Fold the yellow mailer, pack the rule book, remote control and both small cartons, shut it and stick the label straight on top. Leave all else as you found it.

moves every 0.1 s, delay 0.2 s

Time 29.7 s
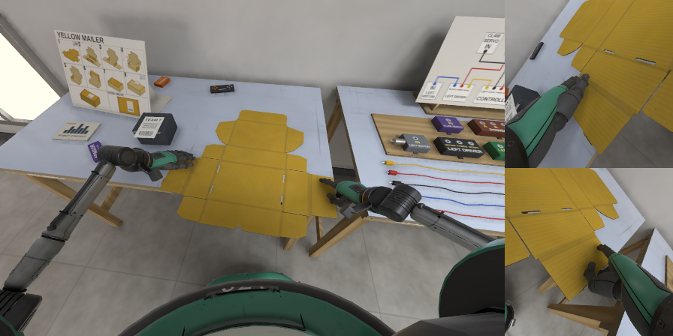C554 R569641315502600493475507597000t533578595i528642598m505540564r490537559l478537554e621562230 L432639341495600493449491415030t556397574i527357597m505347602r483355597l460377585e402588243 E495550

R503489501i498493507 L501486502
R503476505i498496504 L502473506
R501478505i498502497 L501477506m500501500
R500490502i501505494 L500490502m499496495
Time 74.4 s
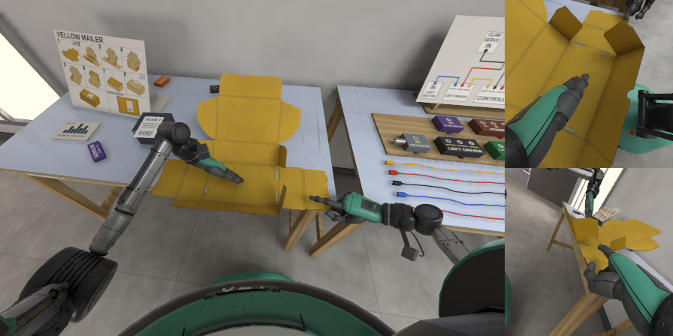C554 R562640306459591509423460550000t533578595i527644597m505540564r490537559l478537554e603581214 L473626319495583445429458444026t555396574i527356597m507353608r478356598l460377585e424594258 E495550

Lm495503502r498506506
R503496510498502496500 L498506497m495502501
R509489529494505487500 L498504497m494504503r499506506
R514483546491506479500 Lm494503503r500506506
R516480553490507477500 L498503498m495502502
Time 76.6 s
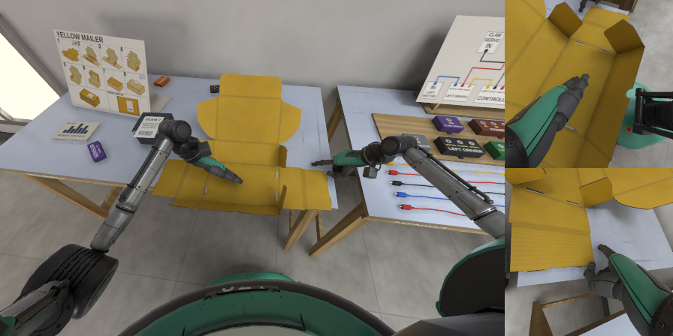C554 R576638339513598488428518567000t533578595i527644597m505540564r490537559l478537554e612574252 L472626318493581442430455445029t555396574i527356597m503347603r484356599l460377585e424593259 E495550

Lm501498495r499501501
Lr498501501
R500502493 Lm501497494r498500500
R500503485501500500500 Lm501500500r498501501
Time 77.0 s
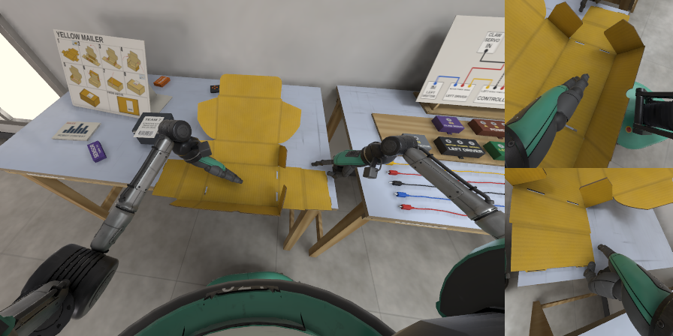C554 R576638339513598487428518567000t533578595i527644597m505540564r490537559l478537554e612574252 L472626318493581442430455445030t555396574i527356597m504346601r484356598l460377585e424593259 E495550

R499503481 Lr497501501
R499502481 Lm500502503r497500501
R500502487i501499501 L500501499m500502503
Ri503498501 L500501499498500501500m500501502r497500500
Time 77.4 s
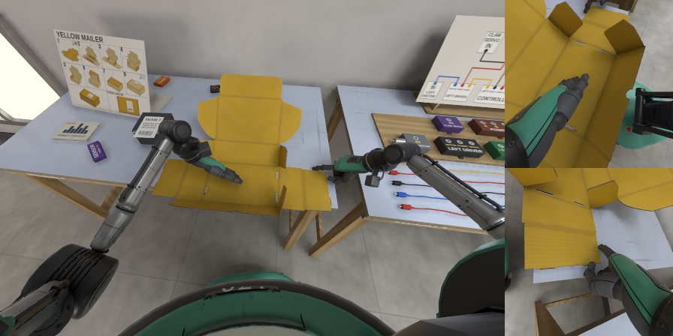C554 R575638334513599489428517567000t533578595i526644596m505540564r490537559l478537554e614572248 L472626318493581442430455445030t555396574i527356597m504346600r483356598l460377585e424593259 E495550

Ri504498501 L500502500m500500501r498503503
Ri505497502 L500502500m500501502r497500499
R499499501i505497504 Lm500500501r497499498
R500487505499502499500i504497505 Lr497498497
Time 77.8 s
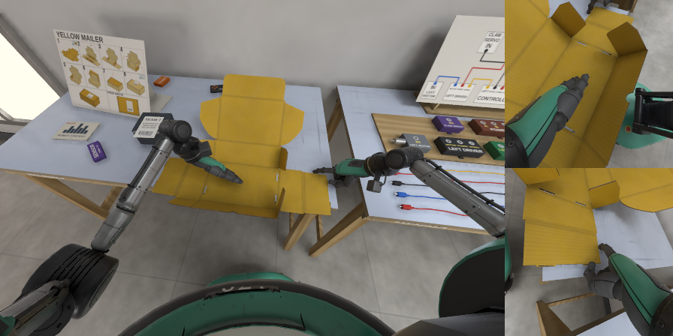C554 R575639331512599489428517568000t533578595i527644595m505540564r490537559l478537554e616571245 L472626318493581442430454445030t555396574i527356597m505347602r483357600l460377585e424593259 E495550

R500475510499504499500i501495507 Lr497498496
R501478509499504499500i498499502 Lm499503503r497498496
R500490504i497502498 Lr497498496
Ri498504495 L500501499m499502501r497498496
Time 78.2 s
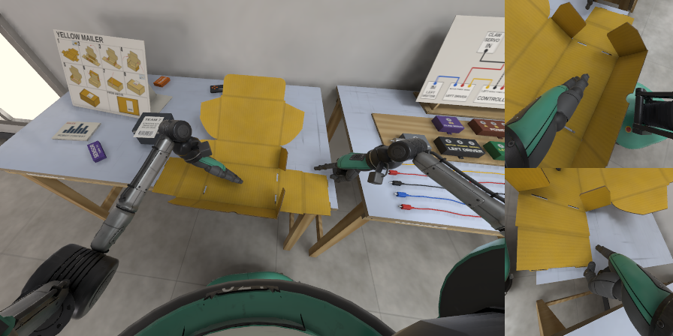C554 R576632334513598487431518570000t533578595i530640601m505540564r490537559l478537554e616570247 L472626318493581442430454445030t555396574i527356597m505347603r483357600l460377585e424593259 E495550

Ri498503496 Lm499500499r497498495
Ri499503496 L499502499m500499498
Ri500504495 L497506501m500499499r497498495
L495509502m500499499r498500497
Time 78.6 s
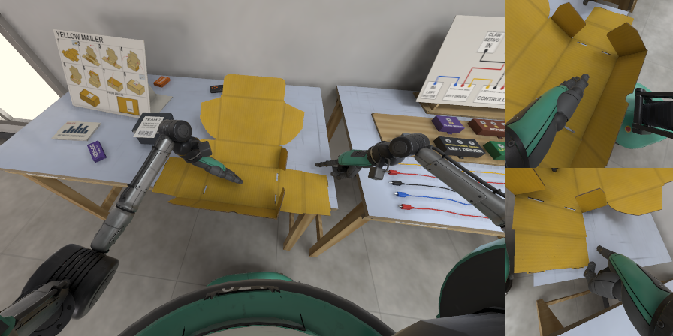C554 R576631334513598487432519571000t533578595i527642599m505540564r490537559l478537554e616569248 L472626318493581442430454445029t555396574i527356597m504347602r482355597l460377585e424593259 E495550

L494509503498501501500r497500498
L494509503m496500500
L495508502
Lm494501501r495501502
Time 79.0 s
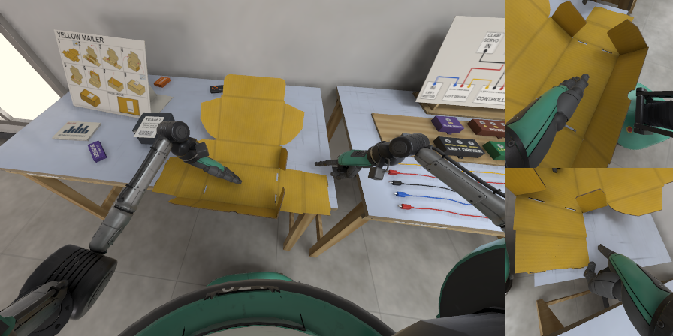C554 R576631334513598487432519571000t533578595i527644596m505540564r490537559l478537554e616569248 L471627319493582443428456446030t555396574i527356597m509346601r483354592l460377585e424593259 E495550

Lm491501502r494501503
Lm493501502r493501503
Lm492502502r493502503
L498508501m492502502r492502503
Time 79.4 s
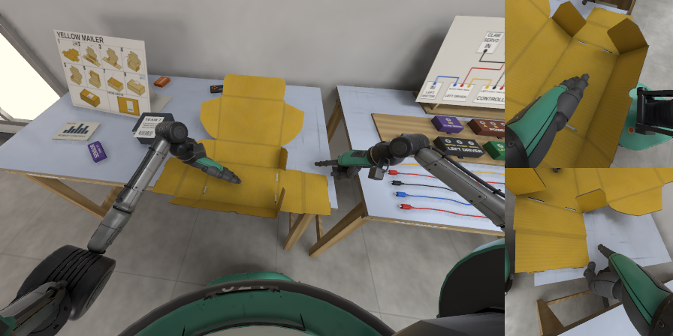C554 R576631334513598487432519571000t533578595i527644596m505540564r490537559l478537554e616569248 L470627319494582444428457446030t555396574i527356597m509346601r485354593l460377585e423593259 E495550

Lm491502502
L498509500m490502503r491502503
Lr490502503
Lm490503503r490503503
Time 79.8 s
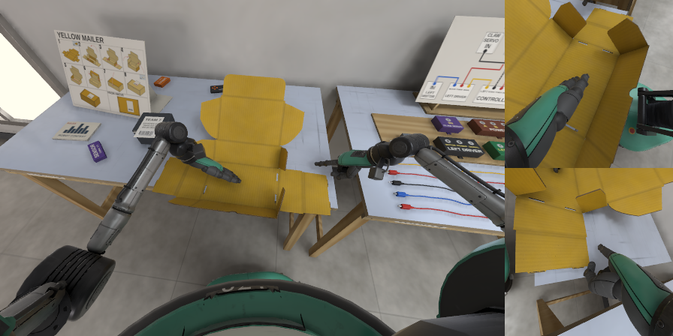C554 R576631334513598487432518571000t533578595i527644596m505540564r490537559l478537554e616569248 L470627319494583444428458445030t555396574i527356597m507346601r485354595l460377585e423593259 E495550

Lm491501501r489504504
Lm491501501
Lm491501500
R500501505501499500500 Lm491502501r489504504
R499505522506491504500 L498510501m492503502
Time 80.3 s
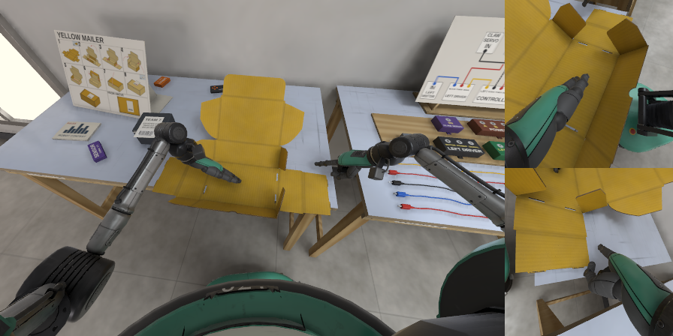C554 R575631334513598487432518571000t533578595i527644596m505540564r490537559l478537554e616569248 L470627319494583445427459445030t555396574i527356597m505346602r484354596l460377585e423593259 E495550

R498510542512481509500 Lm492502500
R499512554515475512500 Lr490507506
R498513556516475513500 Lm492501499
R489511549516478512500 Lr489506505
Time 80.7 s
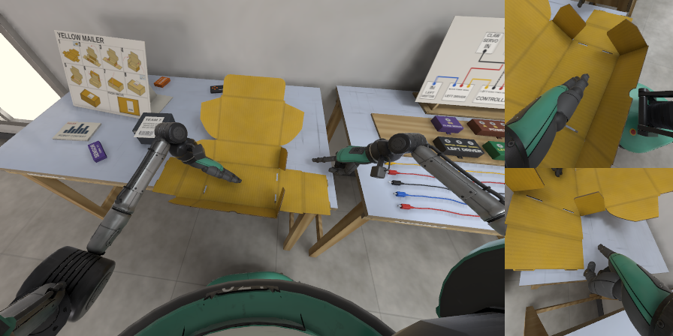C554 R575633343508600497422508562000t533578595i527645596m505540564r490537559l478537554e613573253 L471627320495584445427459445029t555396574i527356597m504347603r483355598l460377585e423593259 E495550

R479508539514482509500 Lm493500498r489503502
R468504529511488506500 Lm493500497r488502500
R461502521508492504500 Lm493499496
R457501517507494504500 Lm493498495
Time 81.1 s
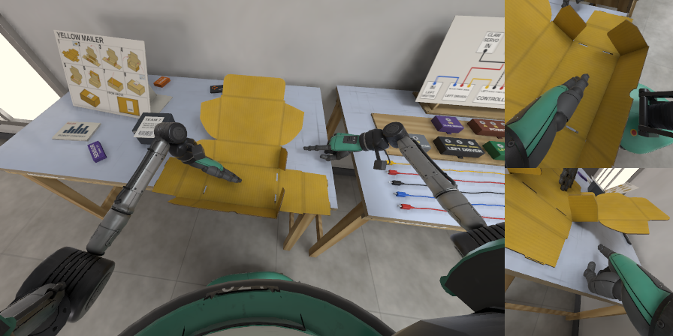C554 R570637363489598518407483534000t533578595i527645596m505540564r490537559l478537554e599580269 L471627320495584446427460445029t555396574i527356597m504348605r483356599l460377585e423593258 E495550

R457500516506494504500 L497510500m493499496
R460495513508491505500 Lm495497495
R464490509510487506500 Lr487504503
R472479500513480505500i500503496 Lm497502503
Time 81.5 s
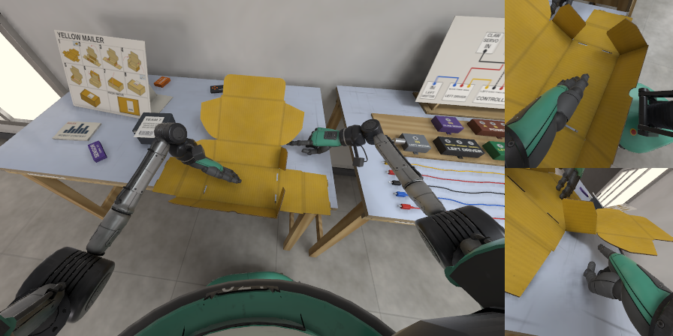C554 R553637371480594526406474522000t533578595i527645596m505540564r490537559l478537554e589583276 L471628320495584446427460445030t555396574i527356597m500345598r484354596l460377585e423594259 E495550

R481470491515475501500i500505493 Lm498504505r486505504
R490468479512478493500i500505493 L498510500m499504506
R495474472506486487500i501504493 Lm500504506r486506505
R500493490499498493500i502504494 Lm501504506
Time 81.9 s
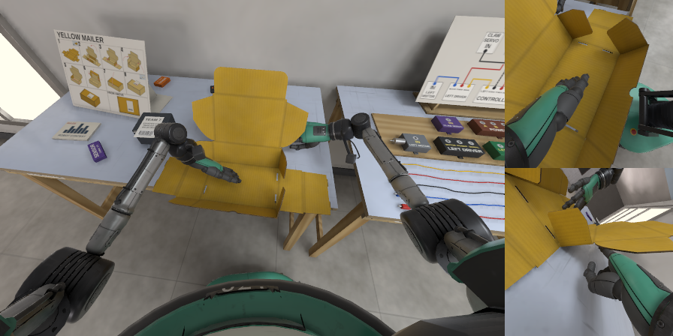C554 R540628371467587536406468491001t533578595i527647593m505540564r490537559l478537554e586583278 L471628320495584446427459445031t555396574i527356597m498344596r484354595l460377585e423594258 E495550

R505511519494507503500i503503494 Lm502504506r486506505
R507520527491510506500i502500499 Lm505506507r486507506
R507518519492509503500i499497505 Lm506506507
R507516511493509501500i499497504 L497511498m504504505
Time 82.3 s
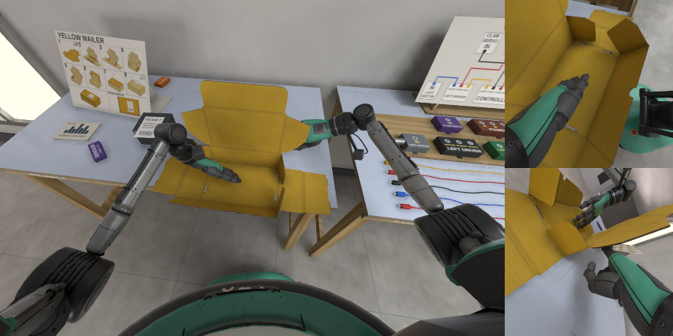C554 R540624368472589536404476484002t533578595i528650588m505540564r490537559l478537554e589582277 L470628320495584446427460444031t555396574i527356597m498344597r483354596l460377585e422594259 E495550

R509515508494509501500i499498503 Lm504503504r484506505
R520514502494509500500i499497504
R532512496494509499500 L498510499m504505506r484506504
R540512492495509498500 L498510499r484507505
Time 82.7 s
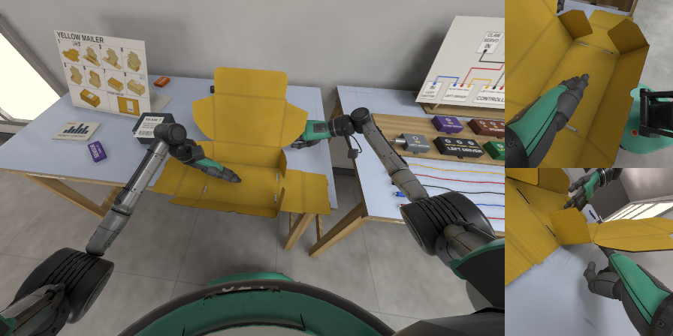C554 R543631373473592529404472499000t533578595i527646593m505540564r490537559l478537554e585582281 L470628320495584446427460444030t555396574i527356597m503345600r484354597l460377585e422594258 E495550

R542512490495509498500i500499501 Lm501505506r483507505
R543511490495509498500 Lr483507504
R541510489495509498500
R531508477495509500500e522500472 Lm499504504r483508505
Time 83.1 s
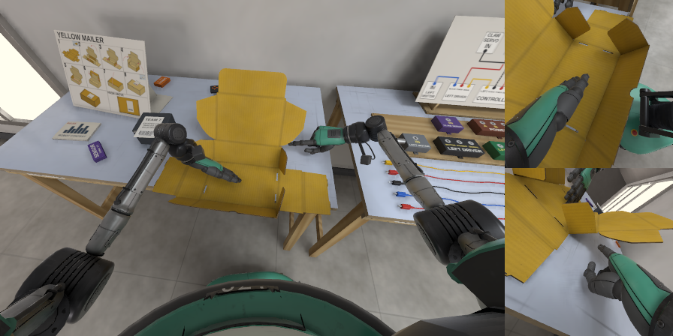C554 R559635369478594526404474513000t533578595i527644597m505540564r490537559l478537554e590582276 L471628320495584446427460444029t555396574i527356597m506347602r483354597l460377585e422594258 E495550

R518506462495510503500e527504455
R507502448494512506500 Lr483508506
R499500439494513508500 Lm498503504r484509506
R495498434494513509500 Lr484509507
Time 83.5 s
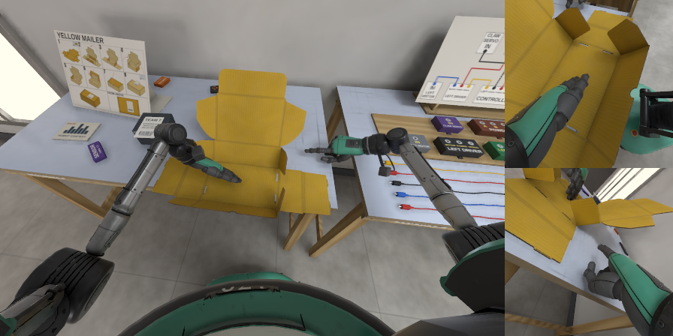C554 R572638359481596522407475528000t533578595i527643597m505540564r490537559l478537554e599582264 L471628320495584446427460444029t555396574i527356597m506348603r483355597l460377585e422594258 E495550

R494499436495512509500 Lm498503503
R496499458496508506500 Lm498502503r484508506
R498500484 Lr484509507
Lm499502502r485509507
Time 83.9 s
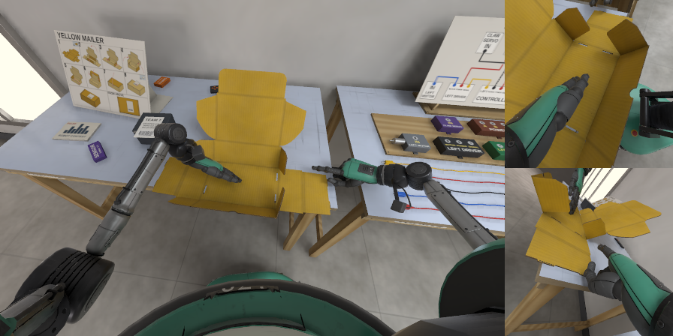C554 R571637332474595519418468547000t533578595i527643597m505540564r490537559l478537554e608581235 L471628320495584446427461444029t555396574i527356597m505347603r482355597l460377585e422594258 E495550

Lm499502502
Lm499501500r485509507
Lm498502501
R499502502 Lr486509507
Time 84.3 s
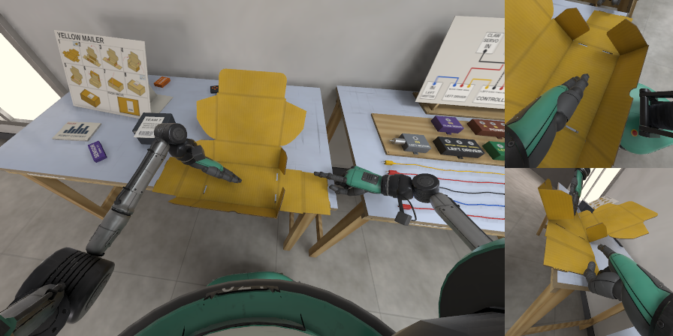C554 R571637328472594518420467550000t533578595i527643597m505540564r490537559l478537554e608580230 L471628320495584447427461445029t555396574i527356597m505347603r482355597l460377585e422594258 E495550

Lm498502503r486510508
Lm498503504
R499501502 Lm498502503
Lm498502502
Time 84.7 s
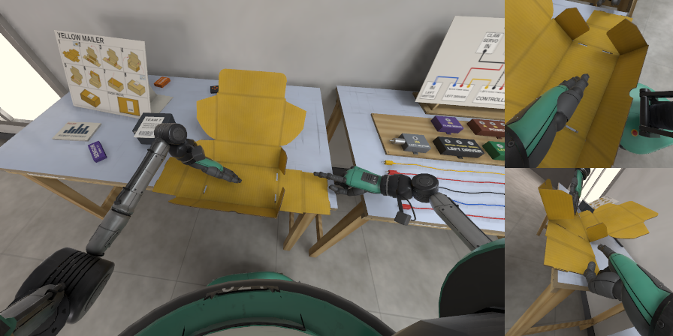C554 R570638328472594518420467550000t533578595i527643597m505540564r490537559l478537554e608580230 L471628320495584447427461445029t555396574i527356597m505347602r482355597l460377585e422594258 E495550

hold
Rt501500500 Lm498501501r487510508
Rt507504499m500496512r500500503l500500501
Rt516511495m499516549r500501530l500498513 Lm498501501
Rt520517489m499570559r496538560l493514542
Rt515521482m499606526r493596542l483559545
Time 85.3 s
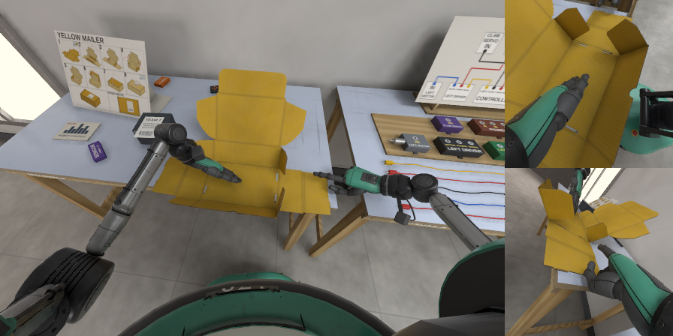C554 R570638328472594518420467550000t535579595i527643597m505539567r490537559l478537555e608580230 L471628320495584447427461445029t555396574i527356597m505347603r482355597l460377585e422594258 E495550

Rt507516482m500593486r493603503l478582515 Lm498501500
Rt501508489m501553474r497564477l487563490 L498512498m499500500r490510509
Rt498503497m500515487l497526486
Rm500504496r500506494l503509493 Lm499501502r491510509
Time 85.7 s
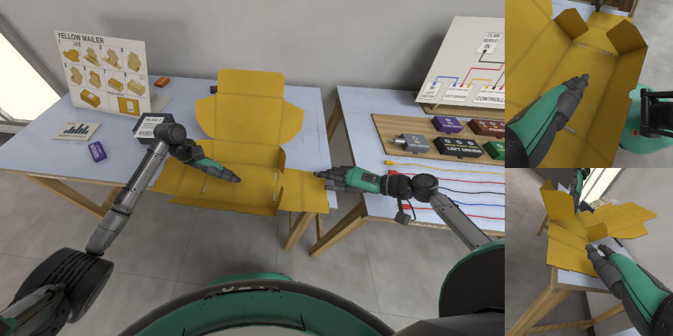C554 R570638328472594518420467550024t558601577i527643597m504637616r483623615l461592604e608580230 L470628320495585447427461444029t555396574i527356597m504347602r479355597l460377585e422594258 E495550

R495505491502502503500t499500501l502506494 Lm499501501
R484513467506507508500t501499501 Lm500501500
R476520446509511511500 Lr492510508
R474521437510513511500t500500499 Lm499500500
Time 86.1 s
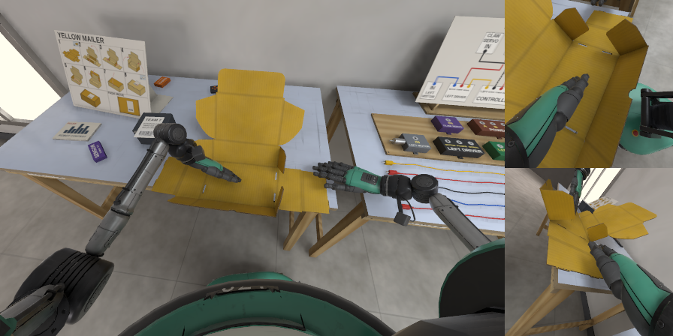C554 R569638327471594519421465550030t556604574i527643597m504653602r483645597l460621587e607581228 L470628320495585447427461444029t555396574i527356597m504347603r480355597l460377585e422594258 E495550

R473521437510514512500t499501500 L498511497r492510509
R472522438510513512500e436495442 L498510498m499500501
R472524444510513512500e448491458 Lm499501502r493511510
R474528455510512511500e457495476 L498511498m499501501
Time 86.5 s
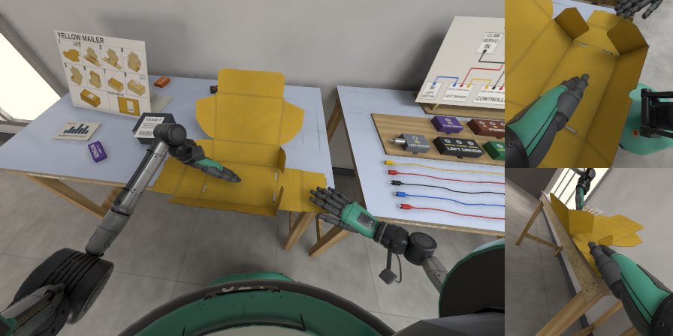C554 R559645303461584538438446556030t556604574i527643597m504653602r483645597l460623585e587584199 L470628320495585447428460443029t555396574i527356597m504347602r481354596l460377585e422594258 E495550

R476536474510512510500e458510497 Lr493511510
R477543498509511508500e460526520 Lm499500500
R479538520507509506500e470530532 Lr494511511
R485518536503507503500e484521528
